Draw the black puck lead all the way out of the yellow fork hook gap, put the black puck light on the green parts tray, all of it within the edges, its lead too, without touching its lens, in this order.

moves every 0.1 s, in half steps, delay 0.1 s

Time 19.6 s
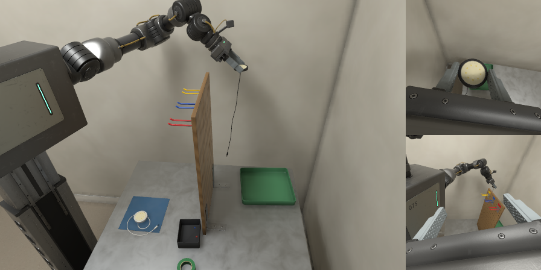C536 R401539343537512592586459470110e344584255 L533597488572568486481500402054e445571539

hold
hold
hold
hold
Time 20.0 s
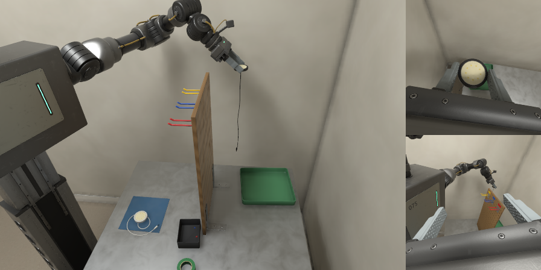C536 R401539343537512592586459470110e344584255 L532596488572568486481500402054e445571539

hold
hold
hold
hold
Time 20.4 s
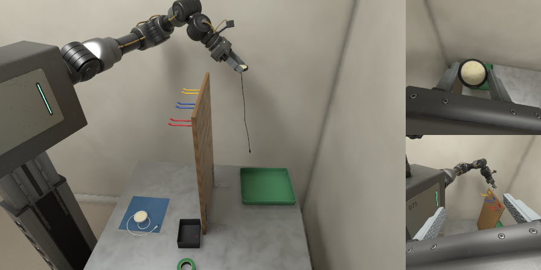C536 R401539343537512592586459470110e344584255 L532597488572568486481500402054e445571539

hold
hold
hold
hold
